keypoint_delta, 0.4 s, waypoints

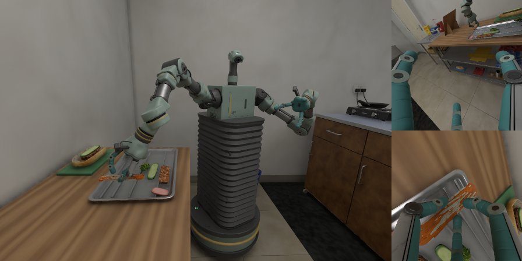R -262 306 597, -56 83 -5, -49 -28 83, 34, tips 0 -26 147, 18 11 145, -23 15 147. L 489 134 945, -71 27 -65, -69 -12 71, 142, tips 0 82 147, 71 -41 147, -71 -41 147. Base. Camera 389, 0 24 97, 100 -1 0

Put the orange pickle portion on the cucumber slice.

R414461647521496468511503420t500504498i500500500m505495498 L500500501500499500500499500 B500500500
